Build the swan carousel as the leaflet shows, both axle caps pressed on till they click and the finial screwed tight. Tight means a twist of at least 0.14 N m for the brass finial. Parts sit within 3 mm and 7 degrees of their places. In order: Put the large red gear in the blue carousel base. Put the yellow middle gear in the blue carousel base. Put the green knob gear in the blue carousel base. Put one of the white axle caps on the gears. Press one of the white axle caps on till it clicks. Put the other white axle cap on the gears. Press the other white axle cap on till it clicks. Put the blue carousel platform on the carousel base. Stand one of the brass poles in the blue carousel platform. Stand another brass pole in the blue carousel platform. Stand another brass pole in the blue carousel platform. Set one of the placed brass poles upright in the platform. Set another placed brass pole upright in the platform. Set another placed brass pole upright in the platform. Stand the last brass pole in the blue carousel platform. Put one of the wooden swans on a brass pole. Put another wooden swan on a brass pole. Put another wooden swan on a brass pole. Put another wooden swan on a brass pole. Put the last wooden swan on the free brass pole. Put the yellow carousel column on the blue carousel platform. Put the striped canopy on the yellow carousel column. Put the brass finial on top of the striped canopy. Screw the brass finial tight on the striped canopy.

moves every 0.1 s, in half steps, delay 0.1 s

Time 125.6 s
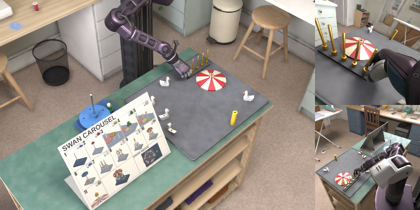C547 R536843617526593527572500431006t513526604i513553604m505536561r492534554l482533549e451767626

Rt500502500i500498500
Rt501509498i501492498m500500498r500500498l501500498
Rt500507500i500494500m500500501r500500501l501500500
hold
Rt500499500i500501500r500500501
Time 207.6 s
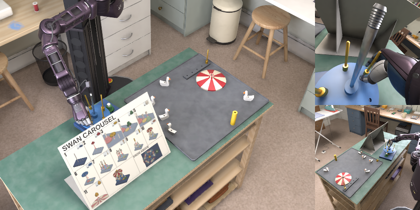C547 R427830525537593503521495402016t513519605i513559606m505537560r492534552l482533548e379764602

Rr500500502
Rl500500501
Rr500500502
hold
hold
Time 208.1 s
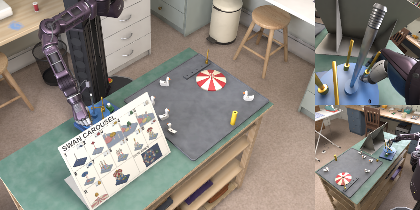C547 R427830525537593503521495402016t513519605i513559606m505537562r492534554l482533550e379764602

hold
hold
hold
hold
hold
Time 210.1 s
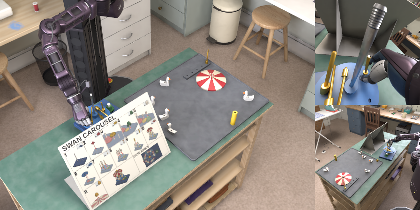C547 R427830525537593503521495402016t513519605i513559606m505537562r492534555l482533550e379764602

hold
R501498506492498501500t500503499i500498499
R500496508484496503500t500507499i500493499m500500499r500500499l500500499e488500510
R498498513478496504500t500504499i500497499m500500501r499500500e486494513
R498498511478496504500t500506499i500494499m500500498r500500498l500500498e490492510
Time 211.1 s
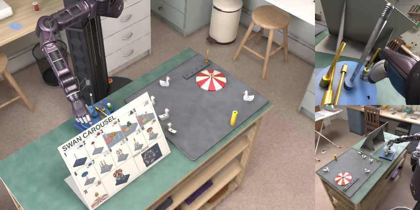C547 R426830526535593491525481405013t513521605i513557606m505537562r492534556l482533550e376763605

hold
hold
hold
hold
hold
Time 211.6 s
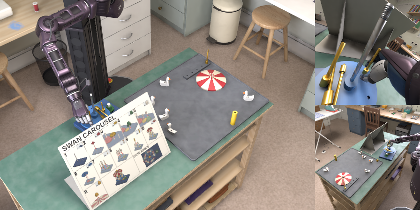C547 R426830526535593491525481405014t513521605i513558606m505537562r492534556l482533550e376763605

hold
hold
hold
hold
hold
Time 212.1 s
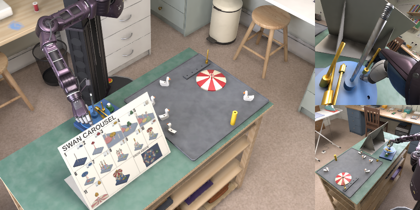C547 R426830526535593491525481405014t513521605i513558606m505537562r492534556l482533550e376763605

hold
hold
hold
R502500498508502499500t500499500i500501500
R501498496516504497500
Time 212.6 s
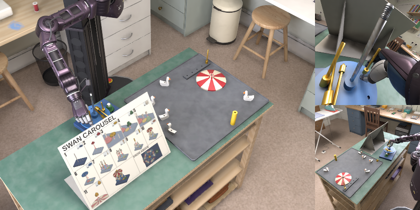C547 R426830526535593491525481405014t513521605i513558606m505537562r492534556l482533550e376763605

R501494496522504496500i499501500
R500488498522504498500
R494476499
R490462500504502499500
R484454501
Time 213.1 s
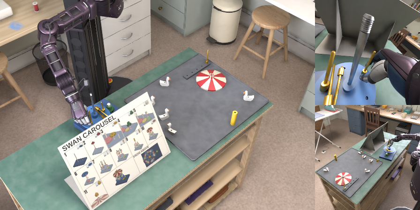C547 R425828525537593503522495403015t513520605i512559606m505537562r492534556l482533550e376767604

R482452501
R488466500
hold
R502498502
hold
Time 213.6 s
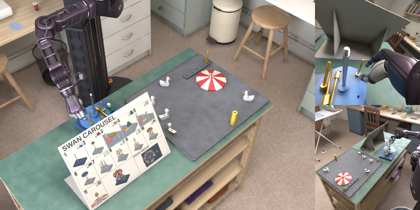C547 R421819525538593503521495402015t513520605i512559606m505537562r492534556l482533550e374764606

hold
hold
R500482498t500502500i500498500
R495460495t500507499i501493499m500500499r500500499l500500499
R485428497t500502500i500498500m499500500r500499500l501500500
R478402500t500501500i500499500m499500500
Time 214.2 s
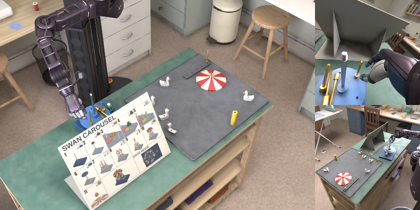C547 R421816524538593503521495402012t513522605i513557606m505537562r492534556l482533550e374763607

R491388504m500500501
R509384504
R525382503r500501500
R525384503
R517390505
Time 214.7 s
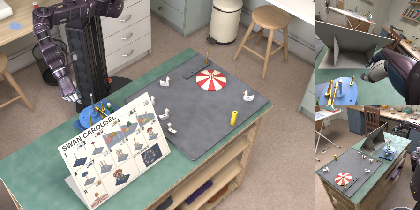C547 R420789525537593503521495402010t513523605i513556606m505536563r492533556l483533550e374752609

R507406507
R503440504
hold
hold
hold
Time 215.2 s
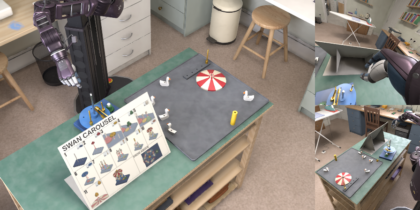C547 R421770525537593503521495402010t513523605i513556606m505536563r492534556l483533550e377744608

R503500504
hold
hold
hold
hold
B498498501
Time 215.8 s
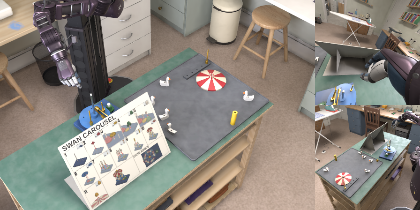C547 R421770525538593503521495402010t513523605i513556606m505536563r492534556l483533550e377744609

B494495504
B490490507
B486486509
B481482512
B478479515
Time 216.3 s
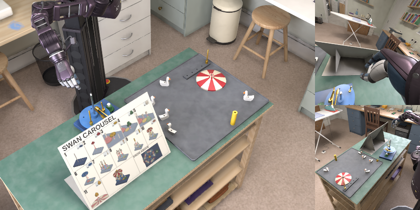C547 R420770522537593504523495403010t513523605i513556606m505536563r492534556l483533550e374745605

B474476517
B471472519
B467468522
B464466524
B461463526
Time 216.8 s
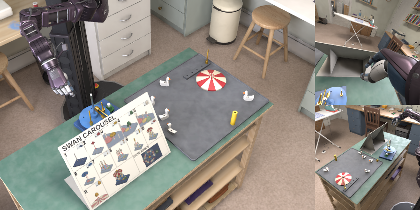C547 R415770512537593506529495405010t513523605i513556606m505536563r492534556l483533550e364745591

B459460528
B457457529
B454455531
B452453532
B450451534
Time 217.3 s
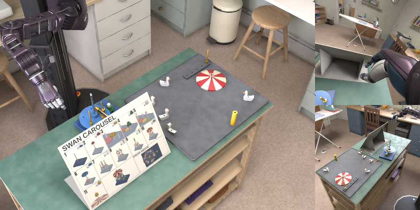C547 R409771495536593510540495408010t513523605i513556606m505536563r492534556l483533550e350745568

B449449535
B449449534
R505498503 B448448535
B447448536
B446448537
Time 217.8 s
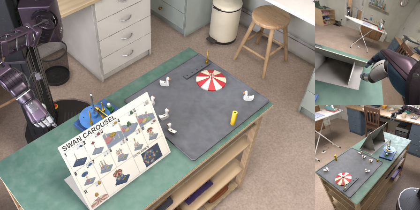C547 R404771474535593515551495414010t513523605i513556606m505536563r492534556l483533550e336744539

B447449535
B448449535
B449449535
B450450534
B451451533
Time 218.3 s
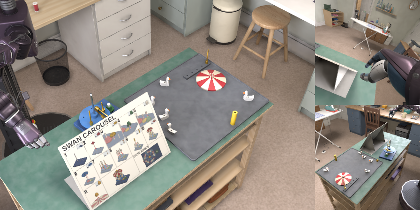C547 R402770452532593519562495422010t513523605i513556606m505536563r492534556l483533550e326744507

B453453532
B456457530
B458459528
B460462527
B463465525
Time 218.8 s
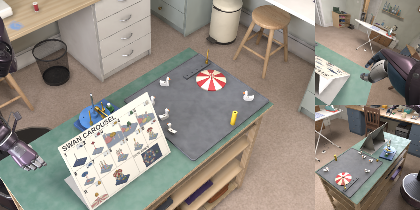C547 R403770432530593523571495430010t513523605i513556606m505536563r492534556l483533550e320744478

B466468522
B470471520
B473474518
B476477516
B481481513
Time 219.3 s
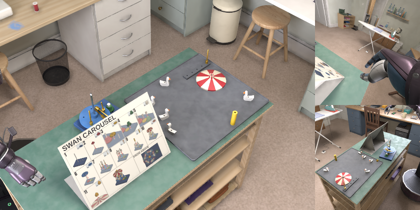C547 R405770418528593526577495436010t513523605i513556606m505536563r492534556l483533550e319744457

B485485510
B488490507
B492494505
hold
hold
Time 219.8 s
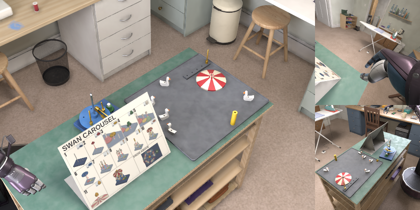C547 R406770412527593527579495439010t513523605i513556606m505536563r492534556l483533550e318744448

hold
hold
hold
R506496519500498500500
R515490544500496502500
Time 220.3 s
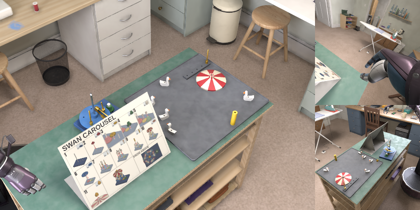C547 R406770412527593527579495439010t513523605i513556606m505536563r492534556l483533550e318744448

R519488576498488502500
R519492600498482502500
R519498612498476502500
R520502616498472502500
R520508616498468502500
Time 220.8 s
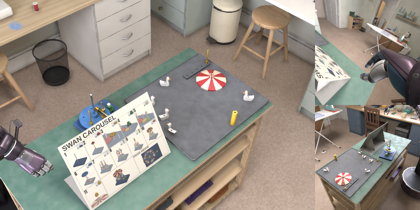C547 R409769431522593528585496448010t513523605i513556606m505536563r492534556l483533550e316740450

R522512616498466502500
R524516616498464502500
R524518616498462502500
R526522613496462503500
R528526613496462501500
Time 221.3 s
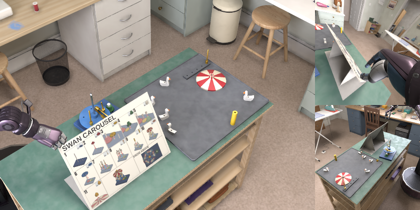C547 R414772459511594531597497475010t513523605i513556606m505536563r492534556l483533550e320740449

R530530612496462501500
R531532610496462501500
R533534608496462501500
R532538606498462500500
R534542605498462500500
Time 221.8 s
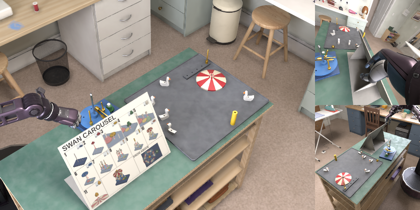C547 R421780486500596529600498508010t513523605i513556606m505536563r492534556l483533550e335744449

R538544605496464501500
R541548600496466499500
R543552598498468498500
R543556596498470498500
R544560591498472498500
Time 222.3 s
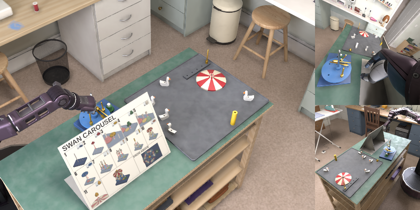C547 R431791511491597525593499538010t513523605i513556606m505536563r492534556l483533550e358759453

R545566587498476498500
R541570578498482498500
R523582559498490500500
R503588536
R491576518
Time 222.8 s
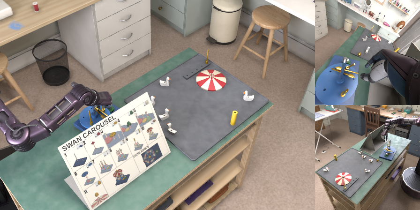C547 R440809530487597521584500554010t513523605i513556606m505536563r492534556l483533550e376781467

R490556512
R493530507
hold
R498500500498500500500
hold
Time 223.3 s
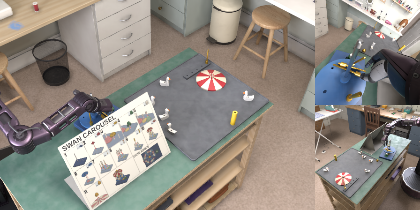C547 R439821533487597521584500554010t513523605i513556606m505536563r492534556l483533550e376785467

R498498502
hold
R496506503
R495522505
R493532507
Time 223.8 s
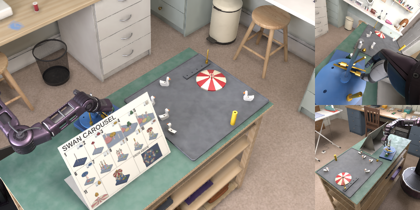C547 R439822533487597520584500554010t513523605i513556606m505536563r492534556l483533550e376785467

R494534509
R493530507
R495524507
R495518505
R494510503
